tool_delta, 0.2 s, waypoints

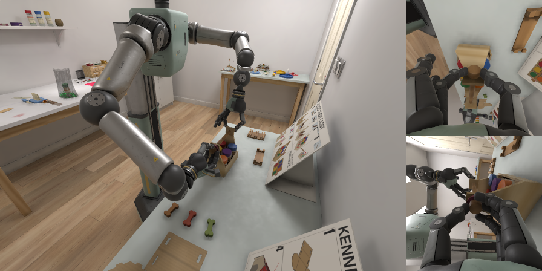R 41 425 591, 51 2 86, 16 98 -12, 20, tips 0 -17 145, 23 9 144, 0 21 147, -23 8 144. L 146 419 775, -13 97 -22, 86 0 -50, 18, tips 0 18 144, 23 -78 145, 0 -17 145, -23 -77 145. Base. Camera 566, 1 51 86, 100 -2 0

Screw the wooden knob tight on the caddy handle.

R499502500499499513485t500515494i500499500m500482493r500499500 L500500501500500500485t500471485i500500500m500541476r500500500 B500500500
